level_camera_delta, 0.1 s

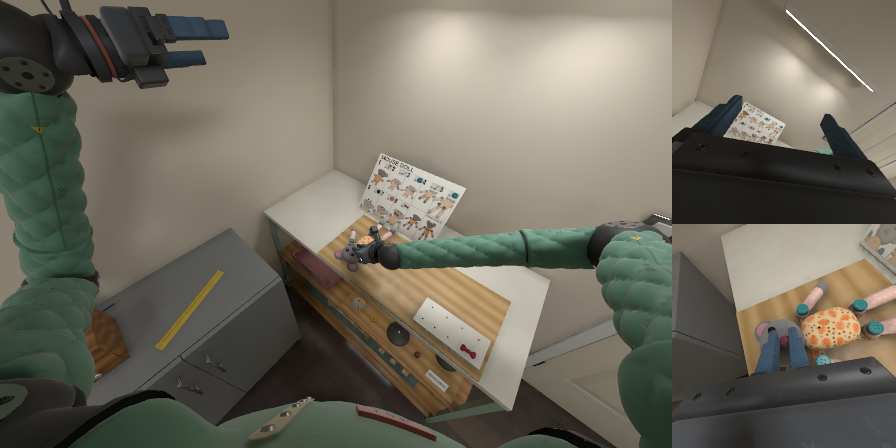R 87 730 566, -46 61 64, 81 0 58, 14. L -207 60 453, 70 7 72, 68 -37 -63, 110. Base. Camera 1618, 0 72 69, 100 0 0

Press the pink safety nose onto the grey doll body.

R491505513500500500486 L499501501500500500500 B500500500
